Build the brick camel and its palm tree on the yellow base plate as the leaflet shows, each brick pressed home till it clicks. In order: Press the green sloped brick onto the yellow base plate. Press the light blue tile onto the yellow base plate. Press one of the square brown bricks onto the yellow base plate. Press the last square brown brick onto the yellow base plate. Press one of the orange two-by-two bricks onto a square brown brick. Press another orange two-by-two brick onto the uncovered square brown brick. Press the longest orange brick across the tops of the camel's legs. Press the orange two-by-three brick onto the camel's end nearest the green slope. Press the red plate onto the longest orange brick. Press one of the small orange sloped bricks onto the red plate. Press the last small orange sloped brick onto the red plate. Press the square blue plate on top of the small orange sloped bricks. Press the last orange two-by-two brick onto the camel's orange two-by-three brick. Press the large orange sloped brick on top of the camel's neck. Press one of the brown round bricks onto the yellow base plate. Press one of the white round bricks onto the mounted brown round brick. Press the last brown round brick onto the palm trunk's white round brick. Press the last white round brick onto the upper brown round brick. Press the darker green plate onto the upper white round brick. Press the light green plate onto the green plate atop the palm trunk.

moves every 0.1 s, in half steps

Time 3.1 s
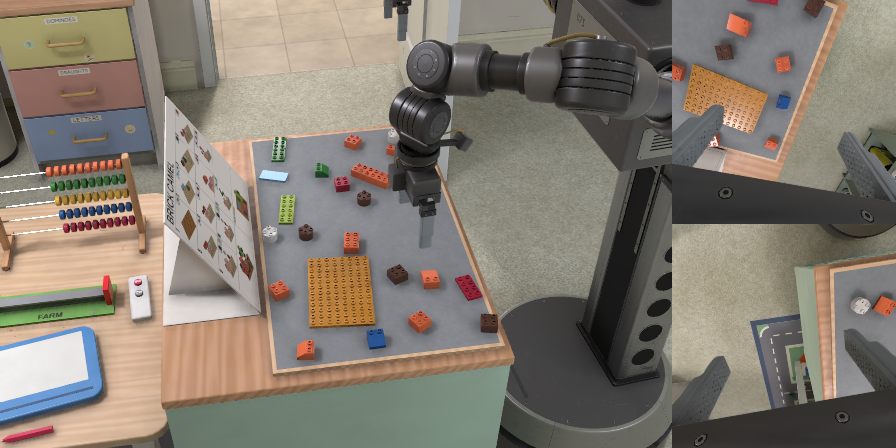C541 R532747724500600500522500402110e580657757 L529734526500600500522500402110e587651506

hold
B500500502
B500500508
B500500517
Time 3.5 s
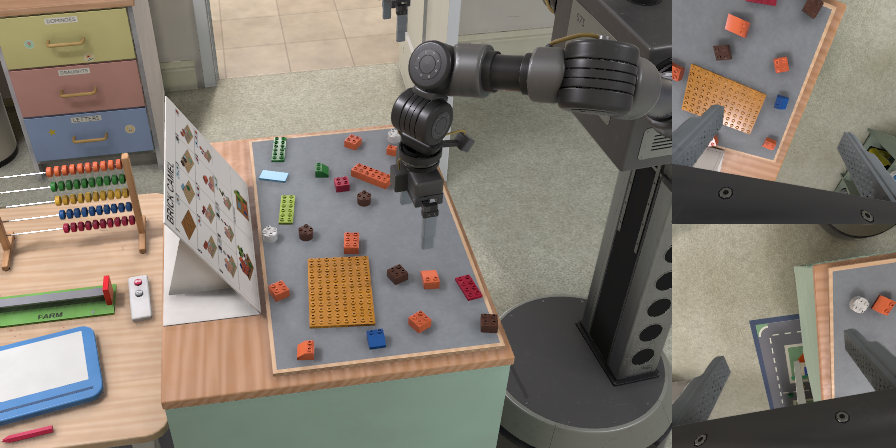C541 R530747723500600500524500403110e579657757 L530733525500600500523500403110e588651505

B500500527
R499498496 L501500496 B500500535
B500500543
L501500498 B500500550
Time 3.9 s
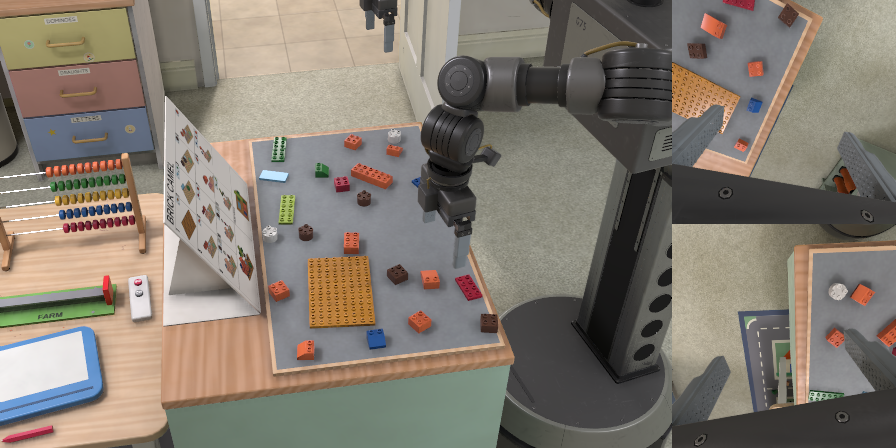C541 R520746708500600500534500406110e566657749 L542734511500600500534500406110e600651500

R500500498 B500500556
L502500500 B500500563
B500500569
R501498498 L503500497 B500500574
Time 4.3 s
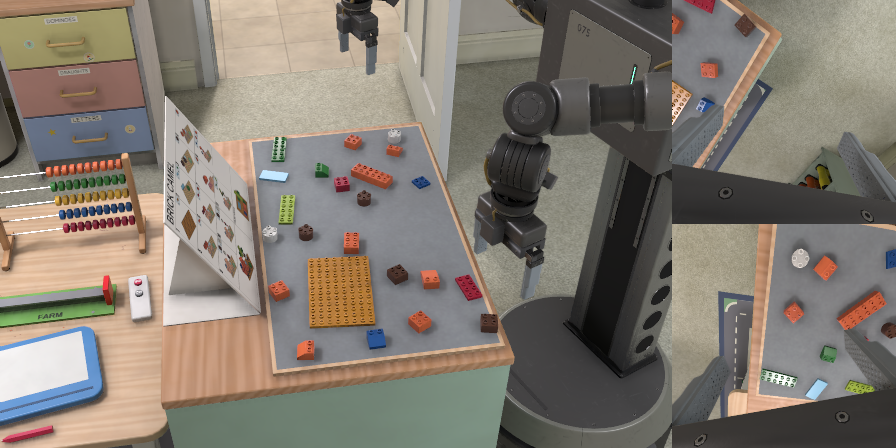C541 R506747681500600500551500414110e545657731 L566734492500600500551500414110e623651492

R501498498 B500500578
B500500579
B500500582
B500500584
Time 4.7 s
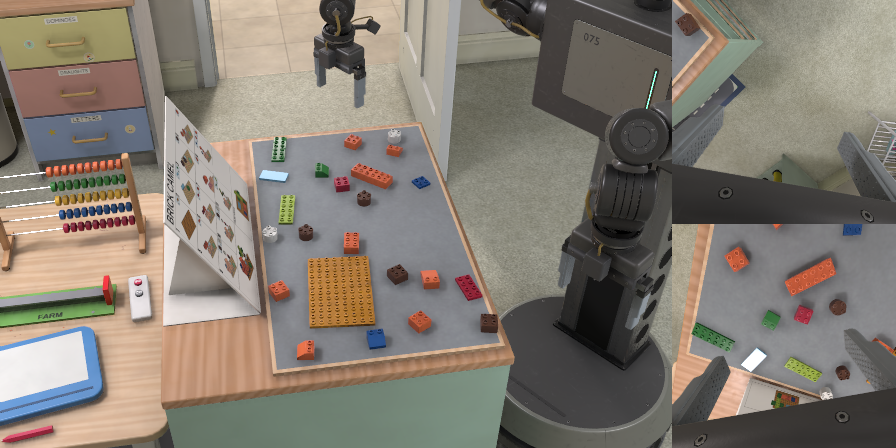C541 R497747645500600500570500429110e523657702 L600734475500600500570500429110e655651488

B500500585
L502500500 B500500585
B500500583
B500500580
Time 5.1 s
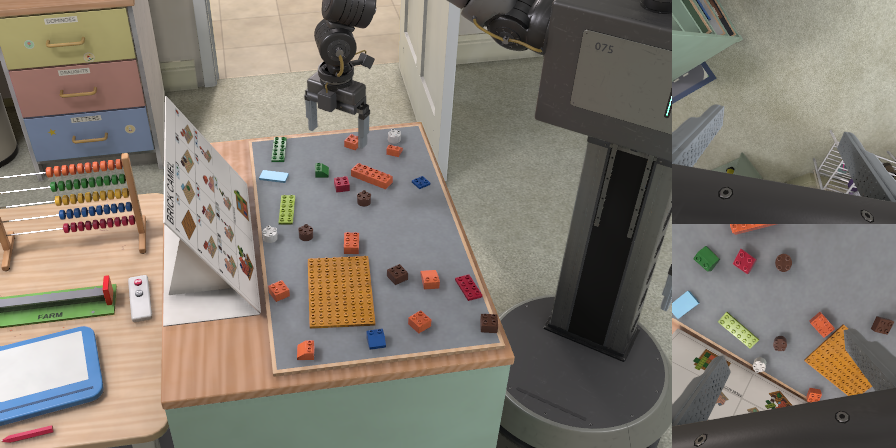C541 R497746605500600500586500448110e507657667 L638734466500600500586500448110e689651493

B500500576
B500500572
B500500568
B500500562
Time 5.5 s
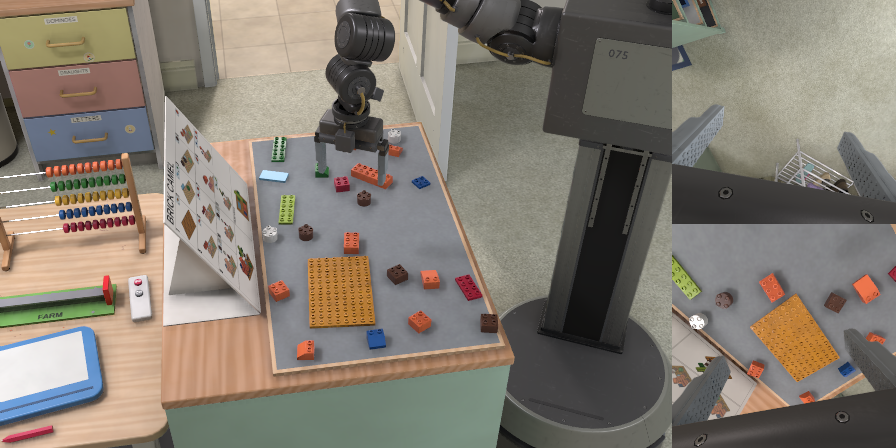C541 R504746573500600500595500467110e502657635 L672734467500600500595500467110e716651504

L498500500 B500500556
B500500549
R499500502 B500500541
B500500532
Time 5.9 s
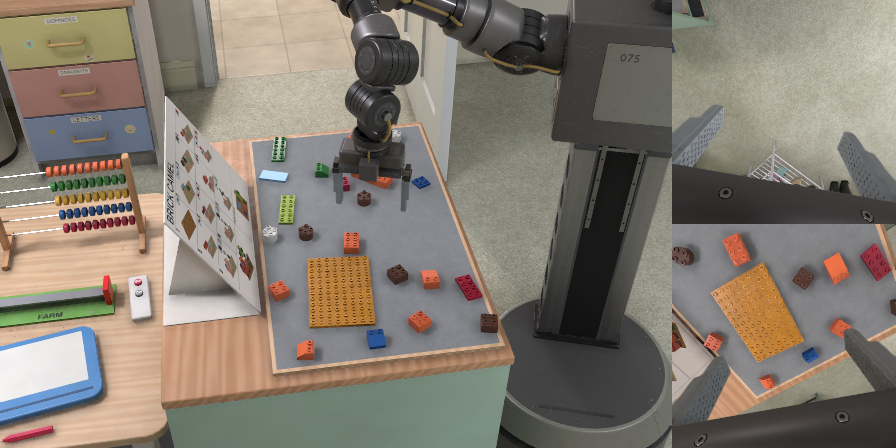C541 R513746553500600500598500481110e502657612 L693734471500600500598500481110e733651515

L498498500 B500500525
R499500502 B500500516
R499500502 L496500499 B500500508
L496500501 B506500502
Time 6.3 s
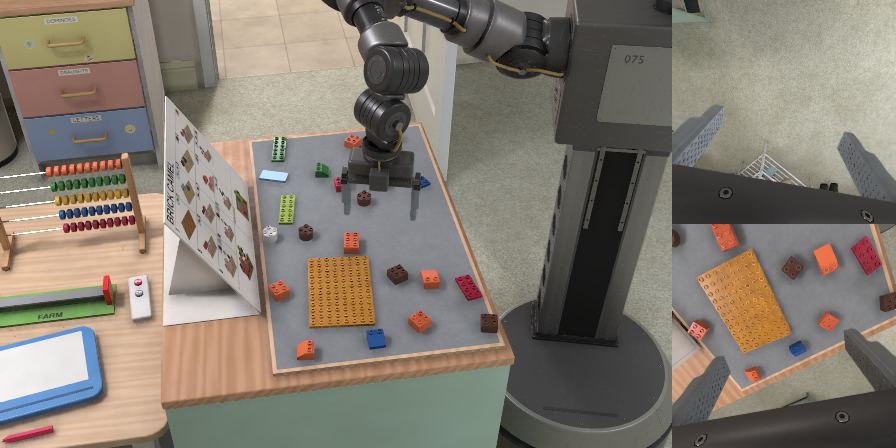C541 R515746547500600500599500485110e502657604 L699734472500600500599500485110e739651519

B519500500
B534500499
B547500499
B556500500
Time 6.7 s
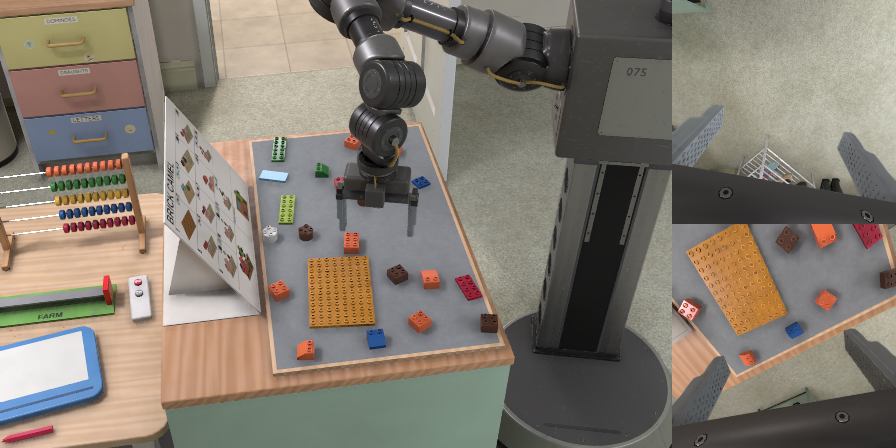C541 R513746533500600499599500485110e500657592 L696733457500600500599500485110e737651506

B558500500
B555500500
B549500500
B537500500
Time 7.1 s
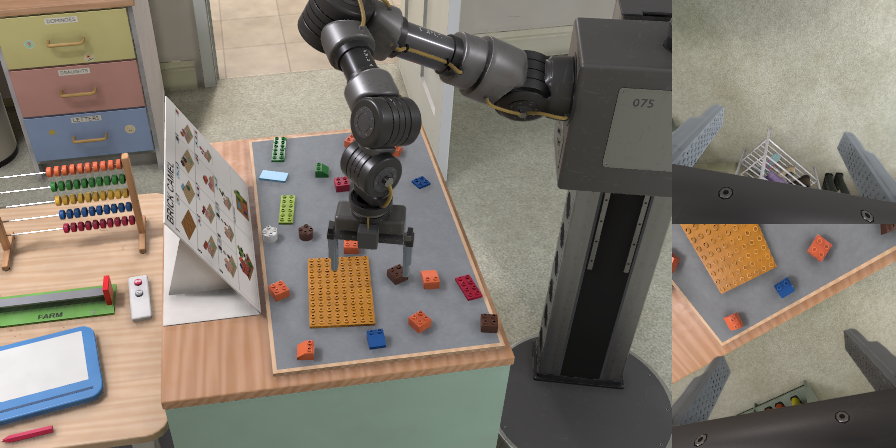C541 R509747509500600500599500485110e497657569 L693734434500600500599500485110e733651483

B523500500
B508500499
B500500494
B498500485
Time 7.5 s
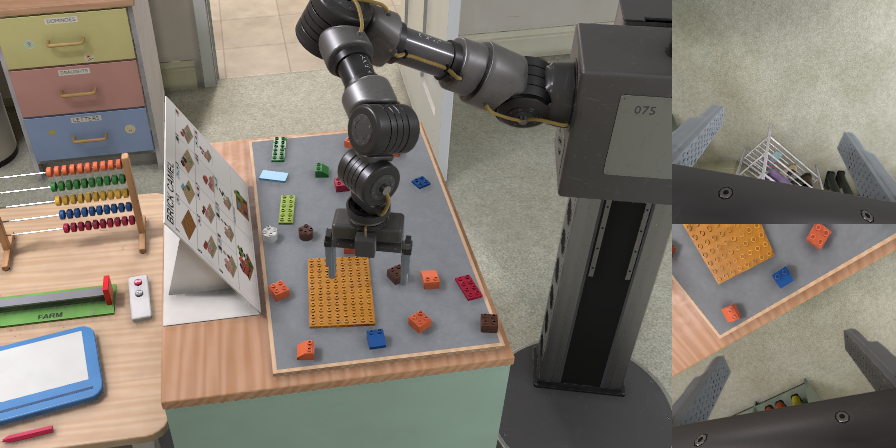C541 R508746508500600500599500484110e496657564 L691734431500600500599500484110e732651477

B499500474
R496502499 L495502495 B500500464
R496504499 B501500456
B501500449
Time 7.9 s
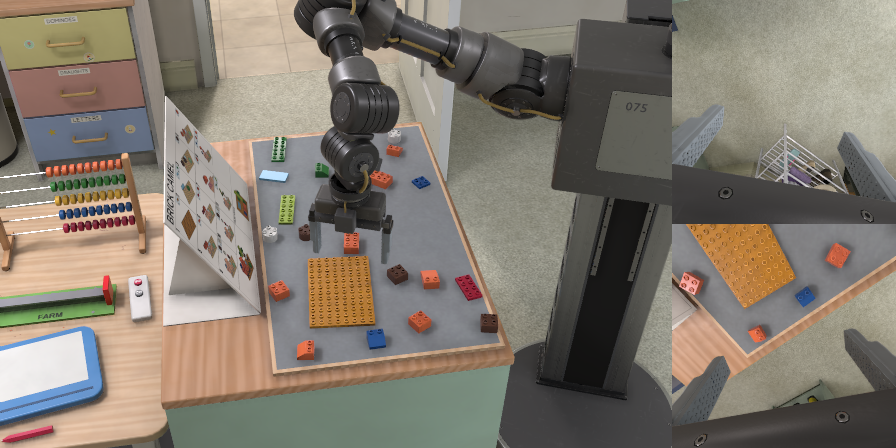C541 R500747524500600500596500473110e495657579 L673734426500600500596500473110e721651469

B500500442
B499500435
L499498502 B500500429
R499500502 B500500425
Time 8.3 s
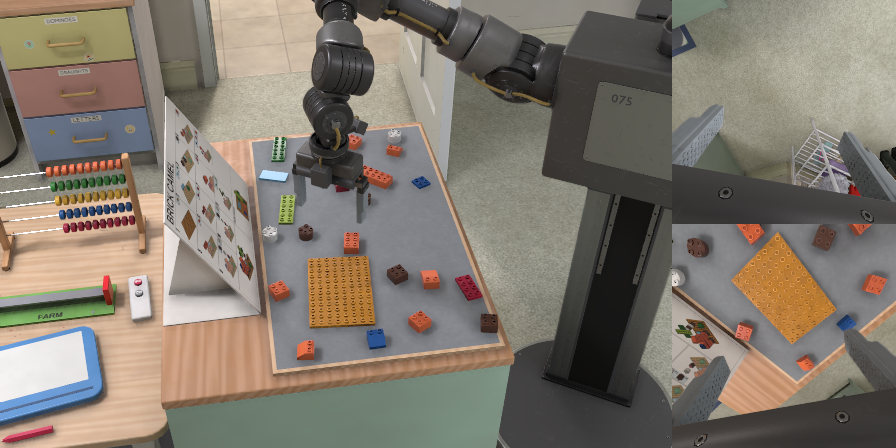C541 R492746554500600500589500454110e497657608 L642733425500600500589500454110e698651457

B500500422
B500500420
B500500417
B500500416
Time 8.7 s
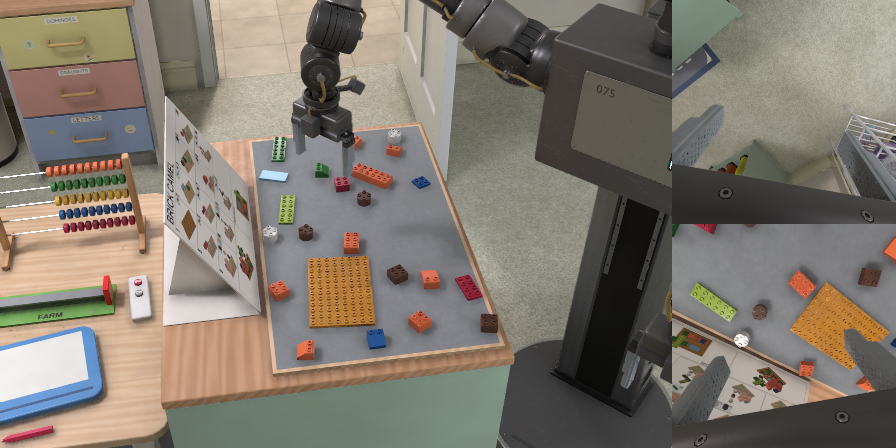C541 R489747593500600500575500434110e507657643 L604734430500600500575500434110e667651449

B500500418
B500500419
B500500423
B500500426
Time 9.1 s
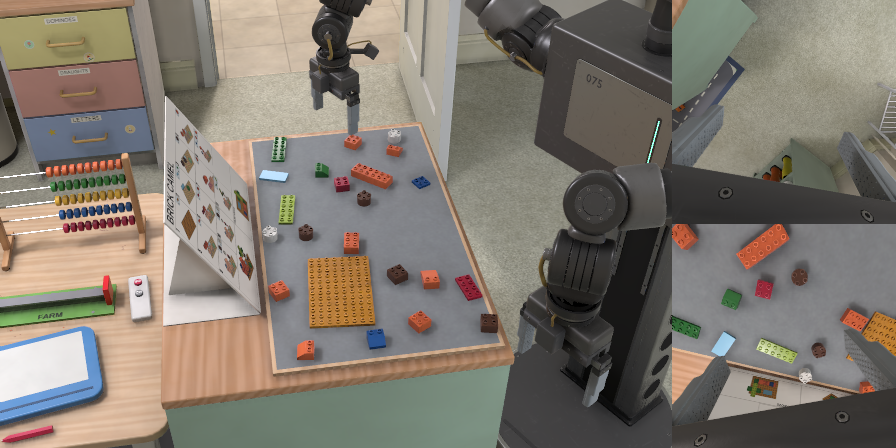C541 R496747629500600500558500419110e526657675 L569734445500600500558500418110e634651448

B500500431
B500500436
B500500444
R500500498 L501500498 B500500451
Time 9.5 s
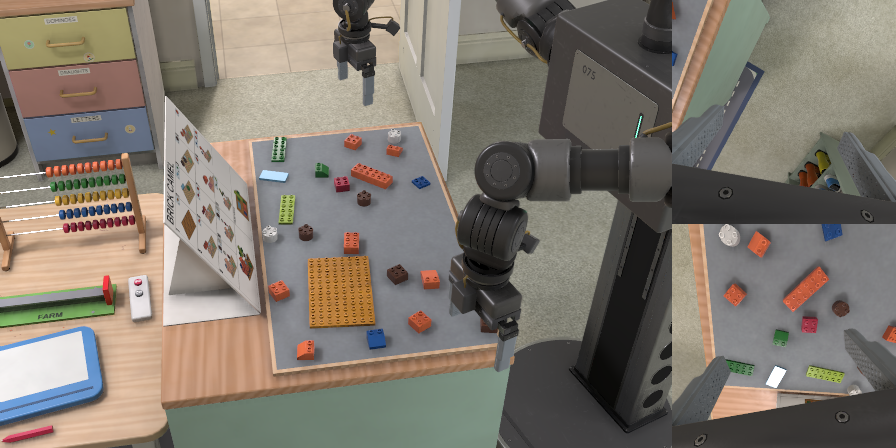C541 R507747656500600500542500409110e546657697 L545734462500600500542500409110e608651453

B500500460
R499498496 B500500468
L501500498 B500500477
B500500486
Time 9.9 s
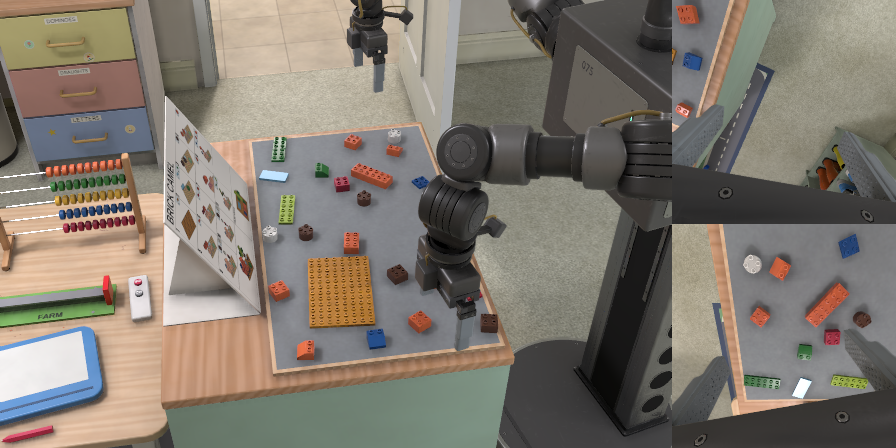C541 R514747668500600500534500406110e557657706 L535733471500600500534500406110e596651457

R499500496 L503500495
hold
hold
hold
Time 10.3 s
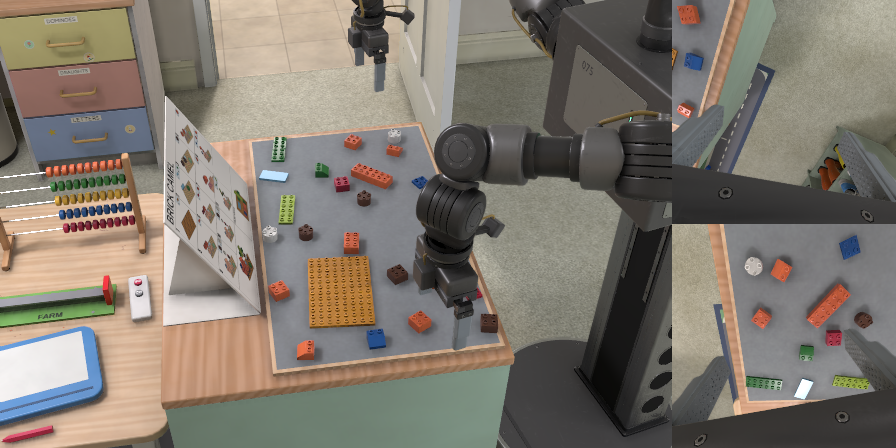C541 R514746668500600500534500406110e558657706 L535734470500600500534500406110e595651458

L500500502
hold
hold
hold
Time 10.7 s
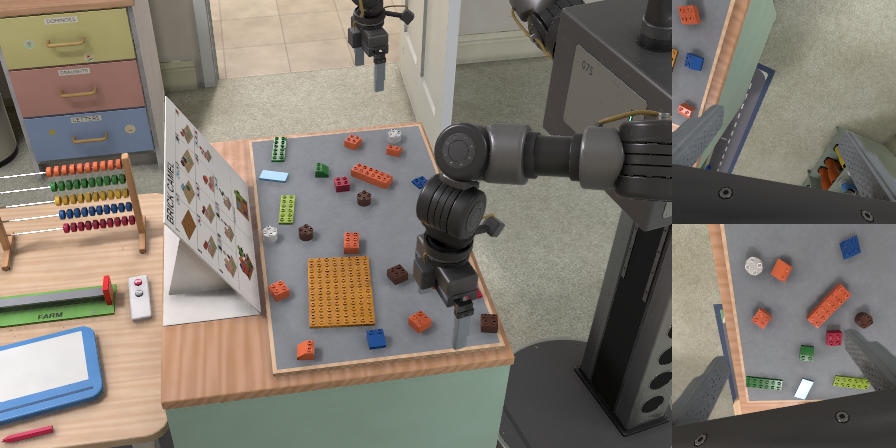C541 R514747668500600500534500406110e558657706 L535734471500600500534500406110e595651458

hold
hold
R501500504500502500500
R500500510498504500500
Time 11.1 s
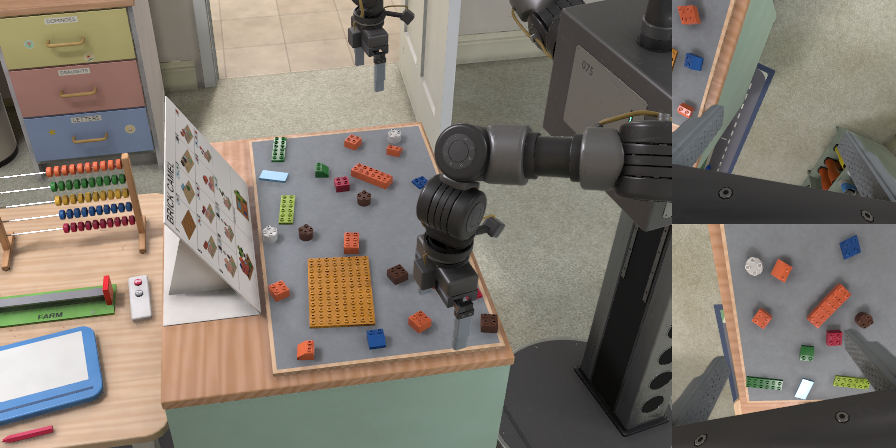C541 R514747668500600500533500406110e558657706 L535734471500600500534500406110e595651457

R499502515496508501500
R501502520496510501500e516506515
R502504524497512503500e521506518
R503504528495514503500e526510523
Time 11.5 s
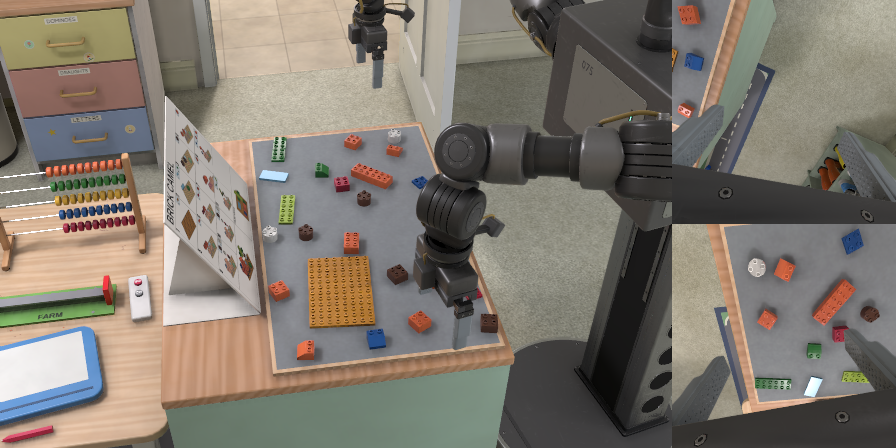C541 R514747672498600497526498404110e561659709 L535734471500600500534500406110e595651457

R506510532492518502500e529520528
R506514534492520500500e530526532
R506518534490520500500e530530532
R506522532488522501500e533536533
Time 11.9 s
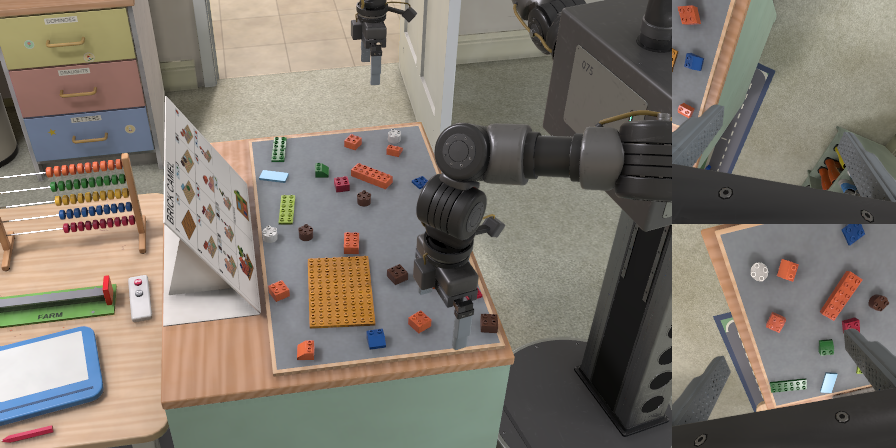C541 R515750679497600490513491401110e567664715 L535733471500600500534500406110e595651457

R507528529488522501500e533540533
R510532524487522499500e528548532
R509538519485522497500
R507546511483520496500
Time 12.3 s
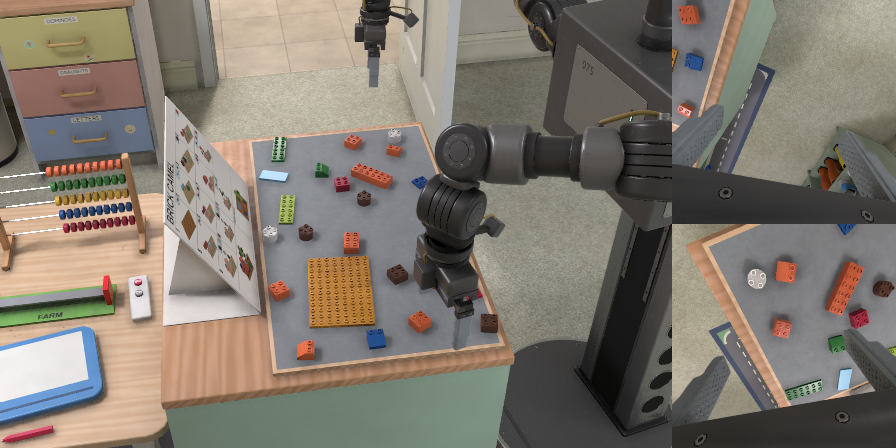C541 R517757683496598481498481402110e573673722 L535734471500600500534500406110e595651457

R504552501483518496500e516568525
R502554491483518496500e509570519
R499556480482516494500e499574513
R495556470482512494500e494570510
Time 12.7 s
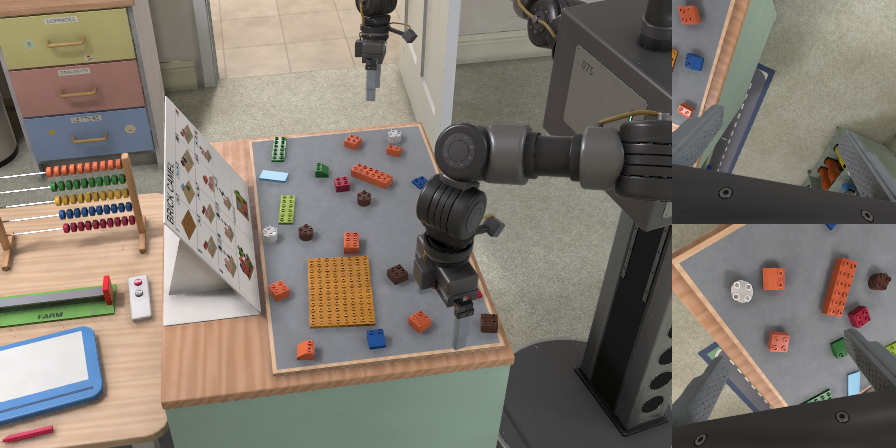C541 R517768681497595469486469406110e575686726 L535733471500600500534500406110e595651458

R492556459482508494500e484572504
R488554449484506494500e475566492
R484550440486504493500e464566488
R480546435488500493500e457562482
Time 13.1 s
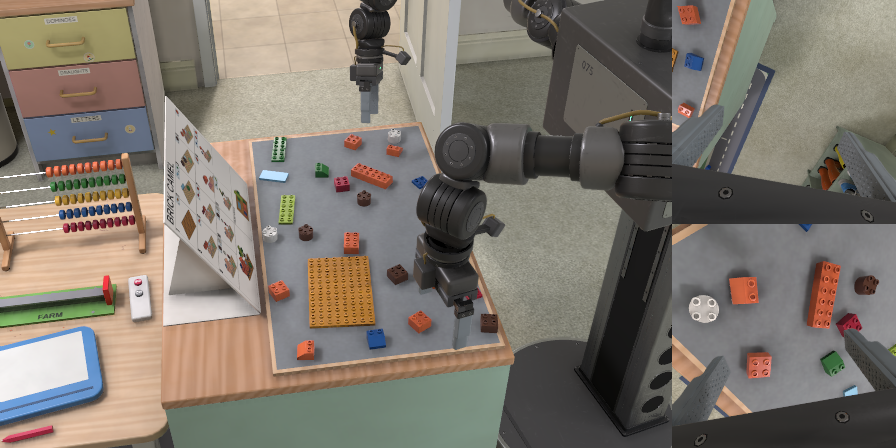C541 R514778671500591459481460410110e570700725 L535733471500600500534500406110e595651457

R477540429488498495500e451550475 Le500498500
R475532428493494496500e447536469
R475528428497492495500e440526463
R473524432499492494500e434520458
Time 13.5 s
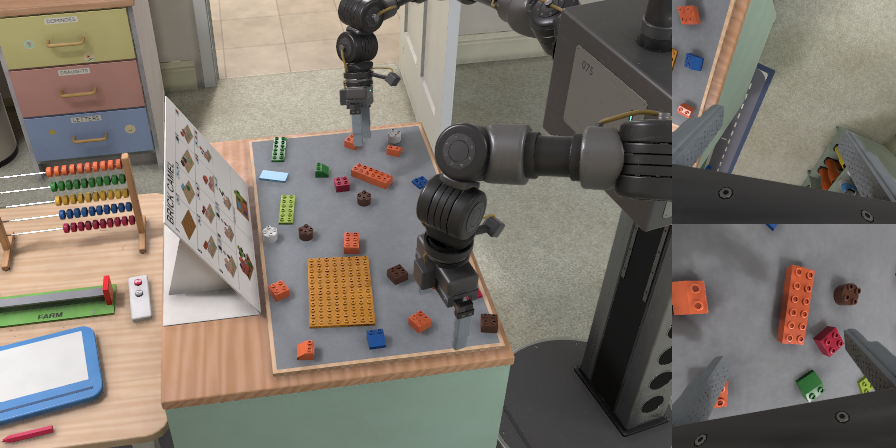C541 R509785657505589455483456412110e559709719 L535734471500600500534500406110e595651458

R474520436503492495500e436508456
R476516444508490498500e435500454
R474510453512488499500e435486450
R475506463514490499500e439478451
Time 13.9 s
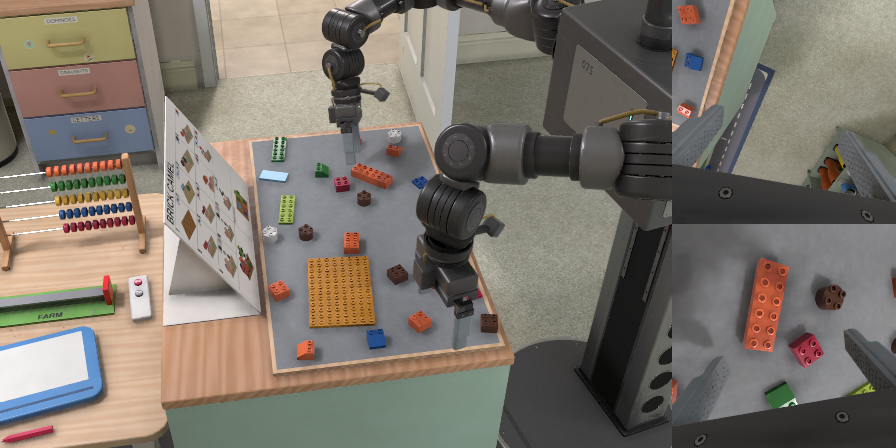C541 R504788646510591461489462408110e547709710 L535734471500600500534500406110e595651458

R473502474516490500500e445472451
R472498484521492503500e451462452
R470490493522492505500e454456455
R469486501522494505500e461454458
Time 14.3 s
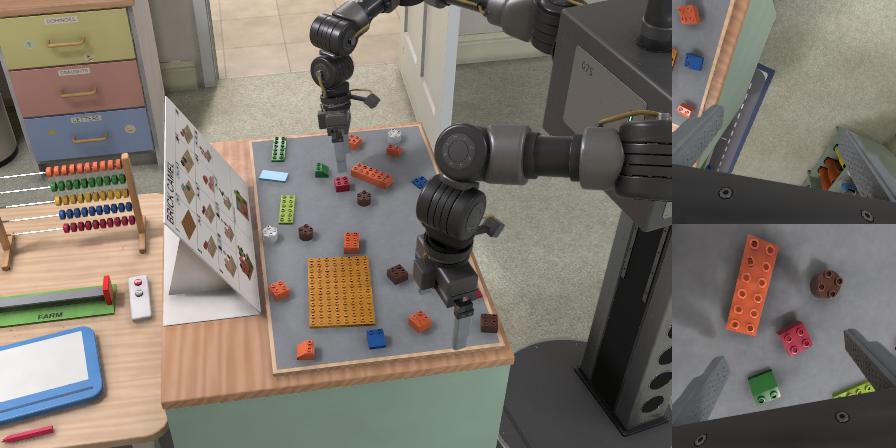C541 R498787643510596474494474404110e537702700 L535734471500600500534500406110e595651458

R467482510522496505500e467452458
R466478514522496507500e473452463
R467476518520498507500e480454470
R470474520518498508500e485456473
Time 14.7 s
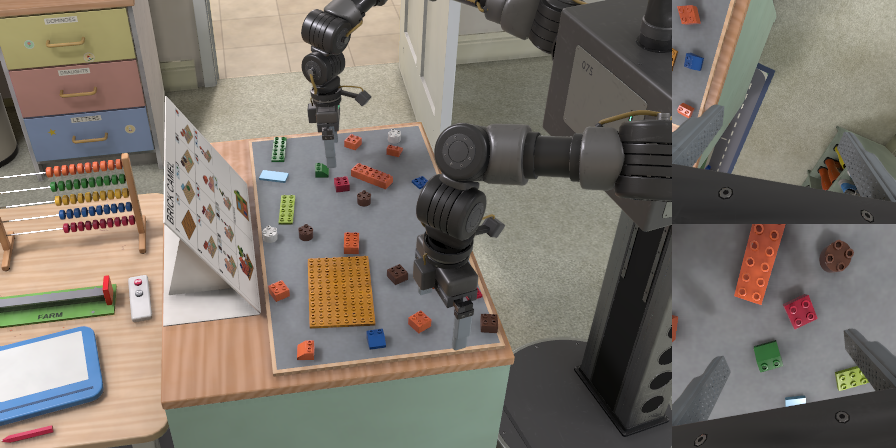C541 R492783646506599488497488401110e531693693 L535734471500600500534500406110e595651458

R472474521516500508500e488460474
R476476520516500506500e491466480
R479478517514500505500e494468483
R483482514510500506500e494478485
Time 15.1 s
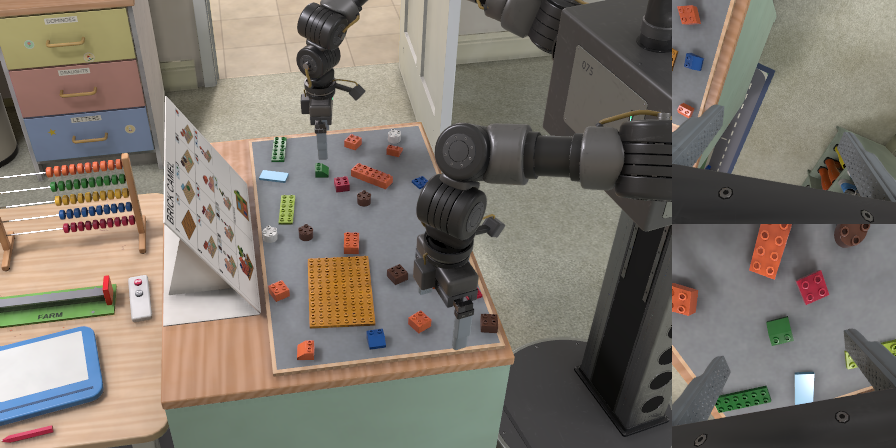C541 R487778650502600497498497400110e529686688 L535734471500600500534500406110e595651458

R486486512507500504500e498482490
R494492508
R497496503
hold
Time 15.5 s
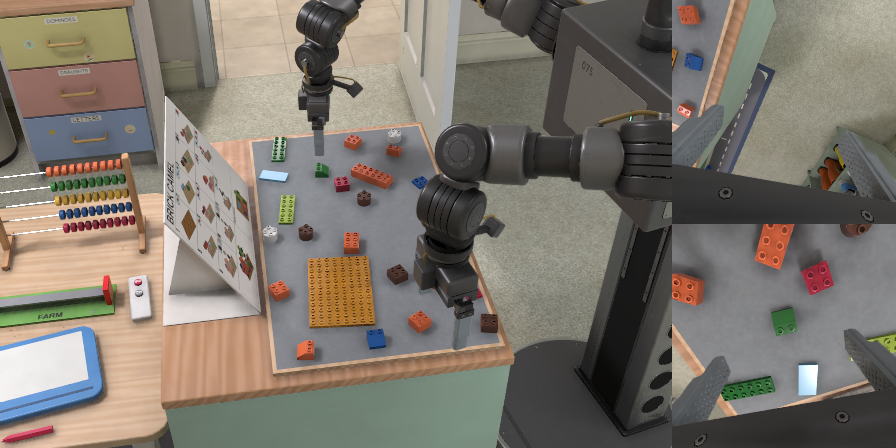C541 R486777651500600500498500400110e529683687 L535734471500600500534500406110e595651458

hold
hold
R502526500500500500460e496522501
R502552500500500502460e491544498
R502566501500502500460e491542496
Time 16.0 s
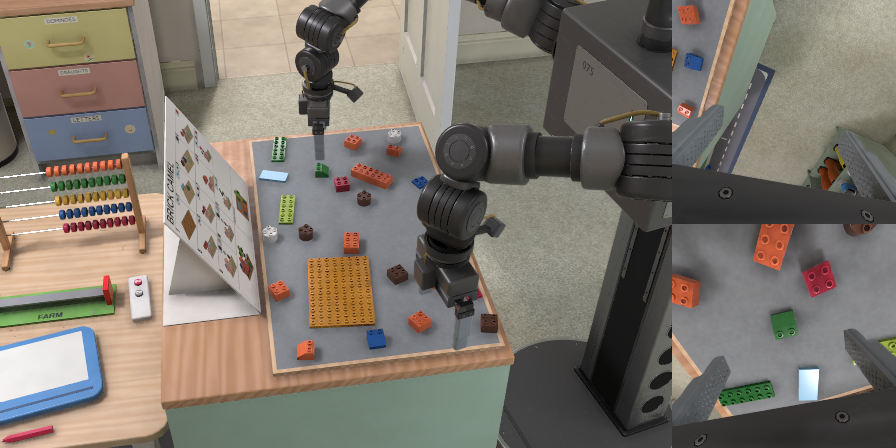C541 R486781651500600500498500400105e528687687 L535733471500600500534500406110e595651458

R500556502500502500460e493532496
R500532500500500500460
R501512498500500502472
hold
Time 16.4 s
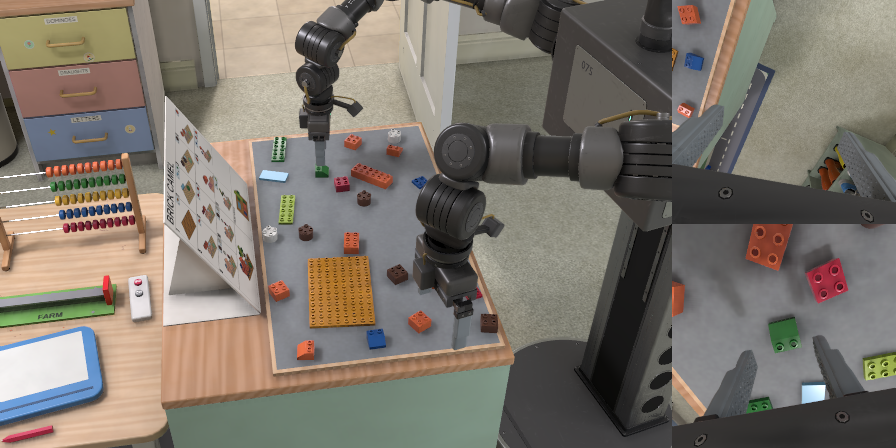C541 R486789651500600500497500400048e527691686 L535734471500600500534500406110e595651458

R502498500
hold
hold
R500500500
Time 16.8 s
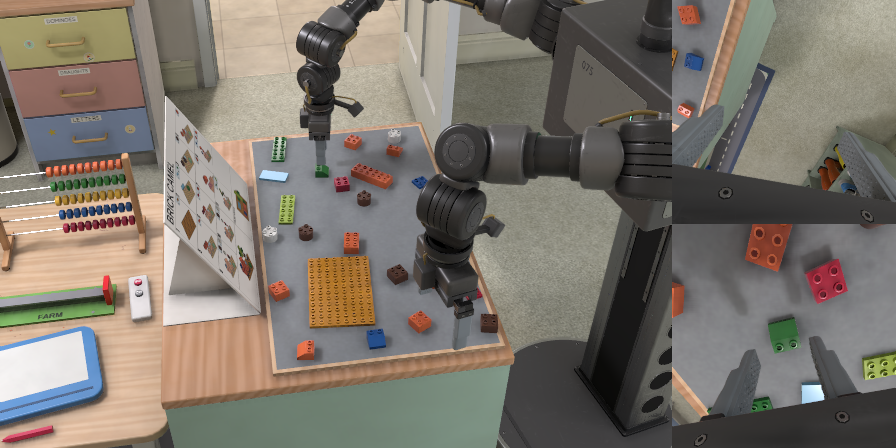C541 R486789651500600500497500400048e527691686 L535734471500600500534500406110e595651458

hold
hold
R498520500500498500500
R496542499500496498500e493536496
R496552499
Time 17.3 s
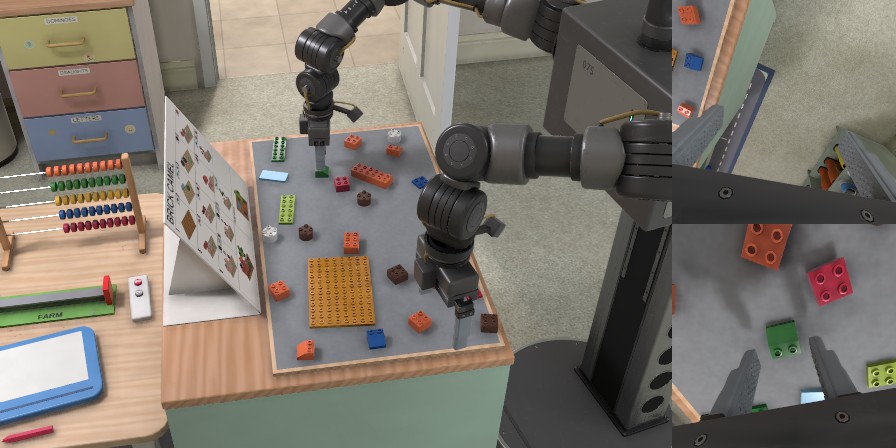C541 R485794651500600500498500400048e526694686 L535733471500600500534500406110e595651458

R498546500
R500532500
R502516501500500502460
R502504500500500502460
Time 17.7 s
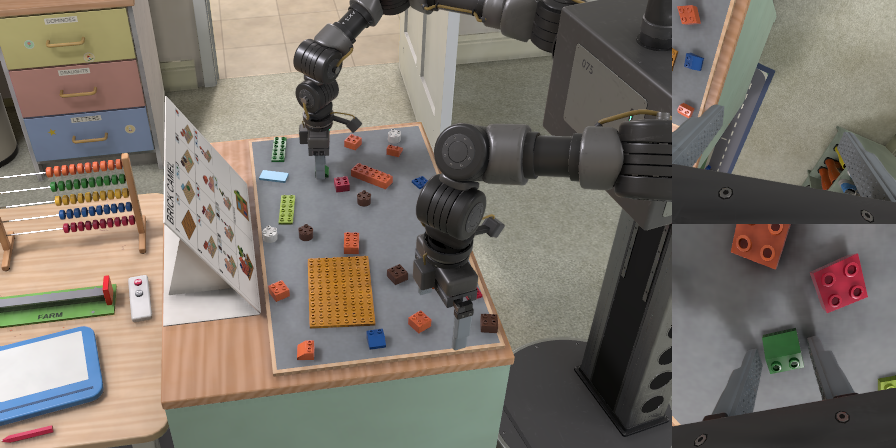C541 R485799651500600500499500400038e526699684 L535734471500600500534500406110e595651457

R502500500500500500460
R500500500500500500469
R500496500
R501476496500498500500
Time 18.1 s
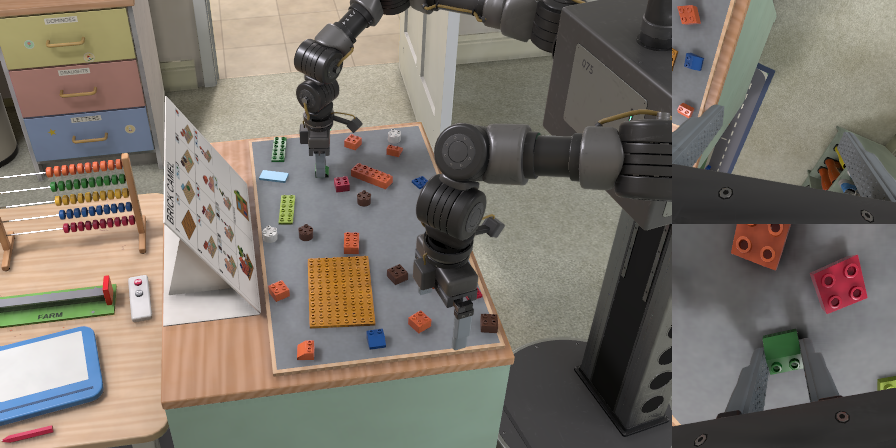C541 R485799651500600500499500400031e526699685 L535734471500600500534500406110e595651457

R505454485500490500500
R512446446500470500500
R522452404500446500500
R527466372500430500500e466470426
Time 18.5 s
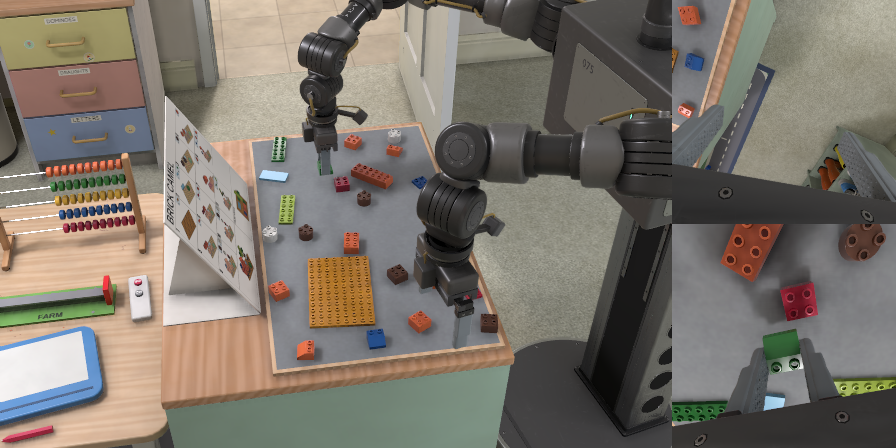C541 R488790638499600500524500403031e524694682 L535733471500600500534500406110e595651457

R529480363500424498500e463476412
R530490361500422498500e464482402
R532496361500422500500e468486392
R533500363500422500500
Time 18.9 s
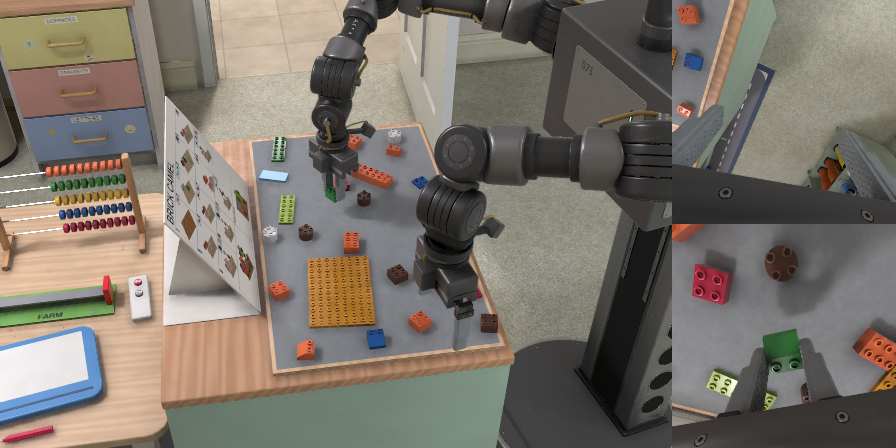C541 R494788611500600500570501428031e517690663 L535734471500600500534500406110e595651458

R532502361500422500500
R532506361500422498500
R530510361498422500500
R529516372498428500500e501502376
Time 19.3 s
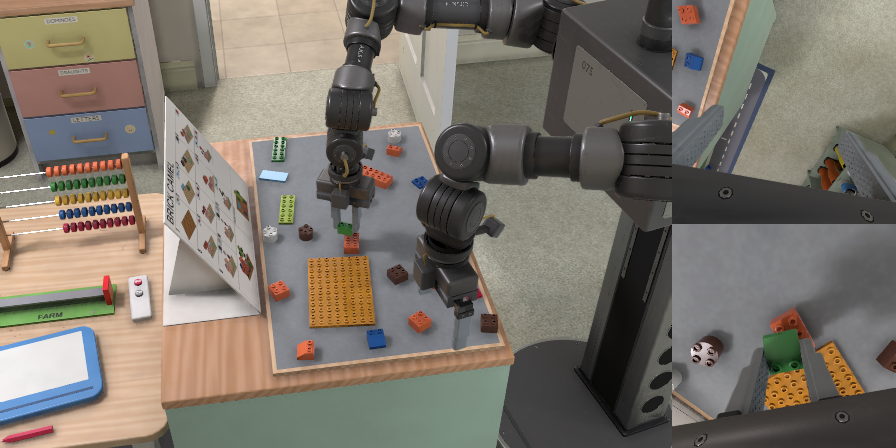C541 R501789584500600500597500474031e514690639 L535734471500600500534500406110e595651458

R525518389498436500500
R518518422500456500500
R511516452500474500500
R505514478498486500500
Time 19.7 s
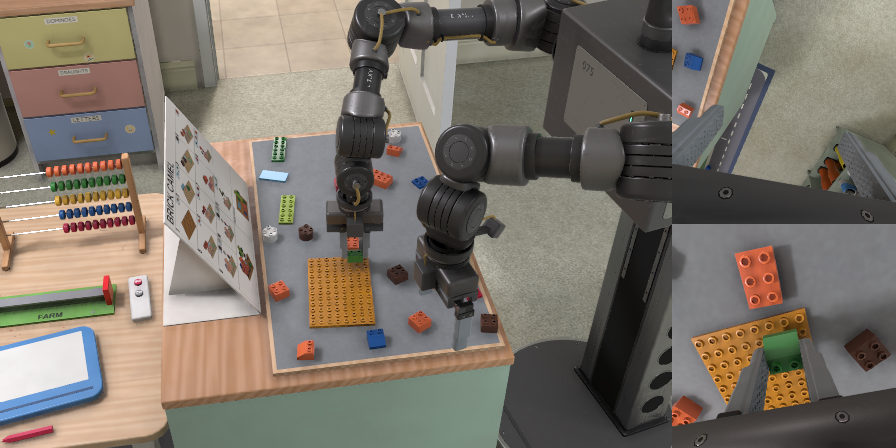C541 R504793569500600501600500502031e516692621 L535734470500600500534500406110e595651458

R502508489498492500500
hold
hold
hold
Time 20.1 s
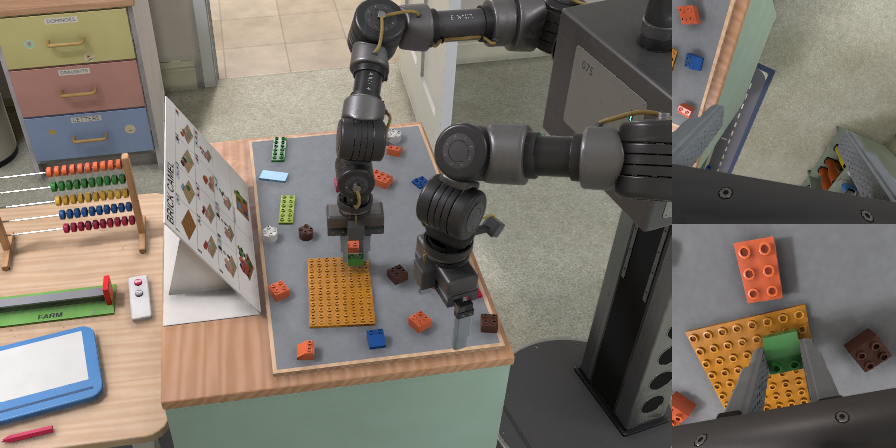C541 R504794568500600500600500504031e516692620 L535734471500600500534500406110e595651458

R498506500
R496512501
R496514501
R498510499
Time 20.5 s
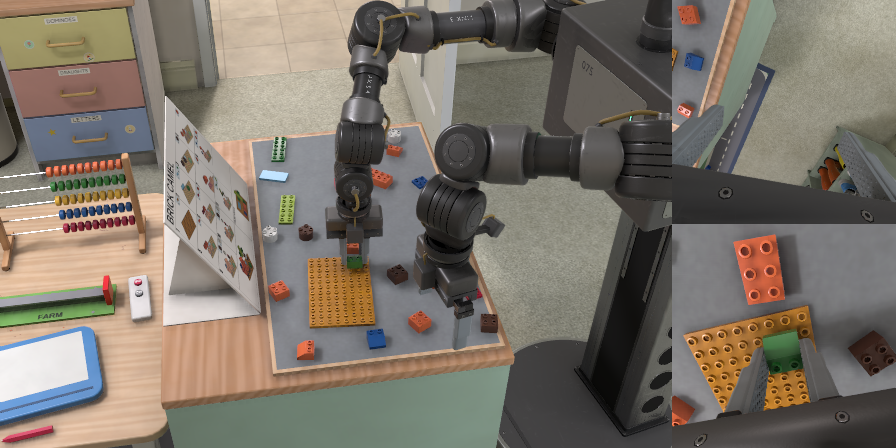C541 R503796568500600500600500504031e516694620 L535734471500600500534500406110e595651458

R500510500
R500510500500498500500
R500512500
R500510500
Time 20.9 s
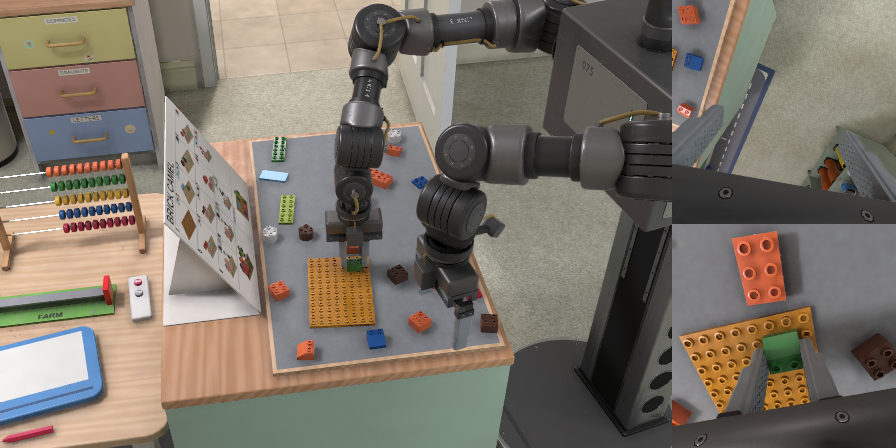C541 R503797568500600500600500505031e516695619 L535733471500600500534500406110e595651458

R500510500
R500510500
R500508500
R500508502
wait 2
R500504500
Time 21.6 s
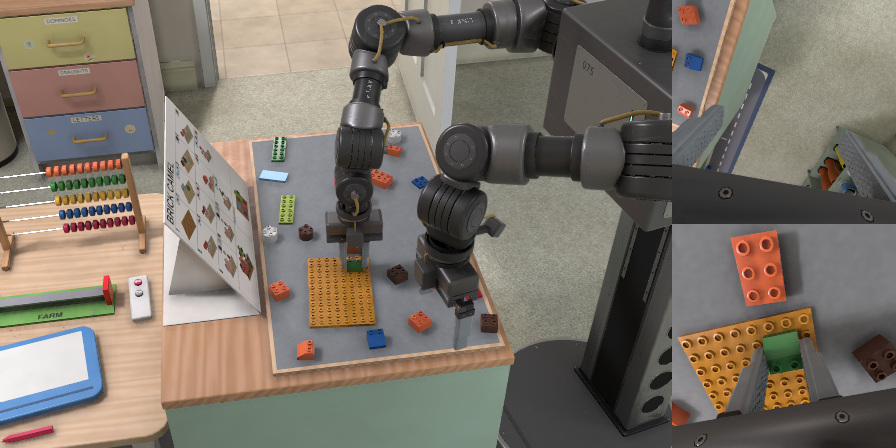C541 R503798568500600500600500505031e516696619 L535734471500600500534500406110e595651458

R500502500
R500500500
R500498500500500500511
hold
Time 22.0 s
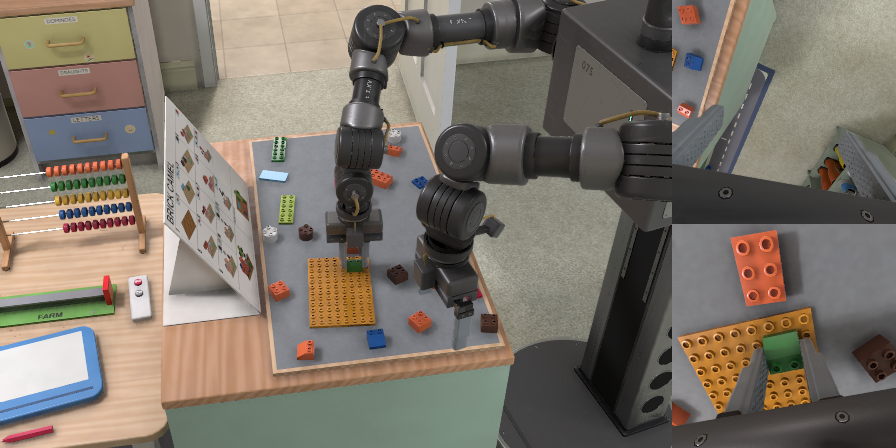C541 R503798568500600500600500505038e516696619 L535734471500600500534500406110e595651458

hold
hold
R500496500
R500478500
R498456507500498500500
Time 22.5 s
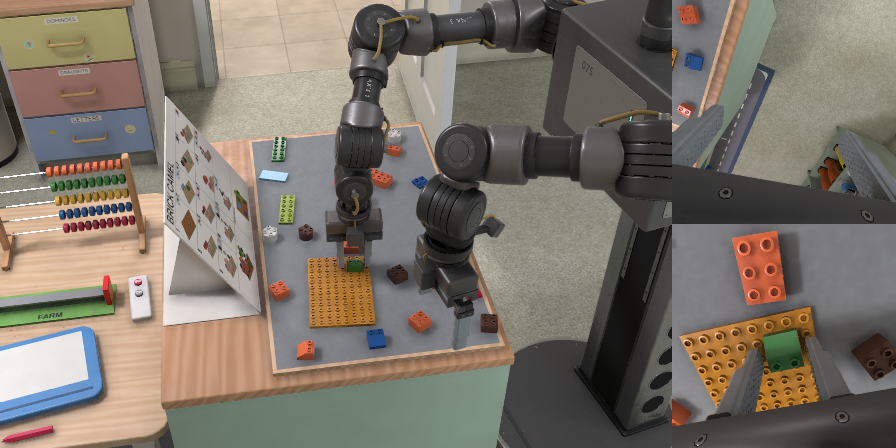C541 R503796568500600500600500505042e516695619 L535734471500600500534500406110e595651458

R480450538500484500500
R458458574500466500506e496452561
R441472605500452500500e495466581
R433482617500446500500e496482587
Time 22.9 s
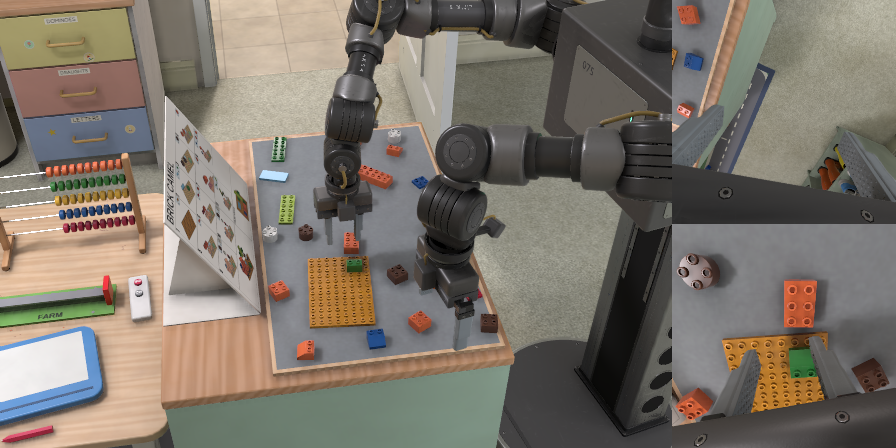C541 R496788580499600500597501524048e515687630 L535734470500600500534500406110e595651458

R434492619501446498500e498504593
R432494619502444500500e501512588
R434498619500444500500e504516583
R433500617500444500500e506520575
